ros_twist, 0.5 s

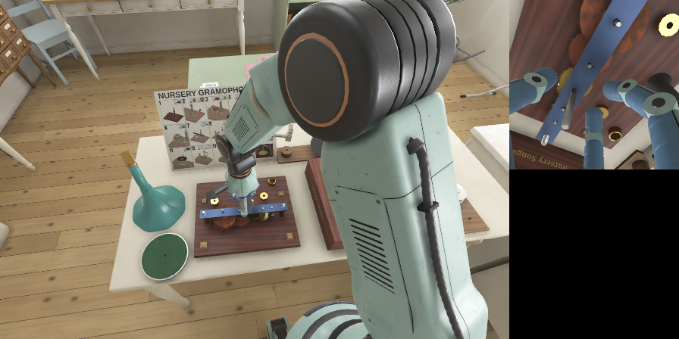R 396 185 120, -1 -1 -100, 100 -3 -1, 40, tips 0 -46 147, 16 9 148, -17 9 148. Base. Head -8 54. Camera 43 200 759, 58 -8 -81, -14 -99 0

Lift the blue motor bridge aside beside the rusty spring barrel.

twist: {linear: {x: 0.000, y: 0.000, z: 0.000}, angular: {x: 0.00, y: 0.00, z: 0.00}}
gripper: {position: 0.025}
thumb: {thumb_x: 0.000, thumb_y: 0.000, thumb_z: 0.000}
index: {index_x: -0.015, index_y: -0.009, index_z: -0.005}
middle: {middle_x: 0.018, middle_y: -0.010, middle_z: -0.005}
cmd_vel: {linear: {x: 0.000, y: 0.000}, angular: {z: 0.000}}
head: {pan: 0.00, tilt: 0.00}
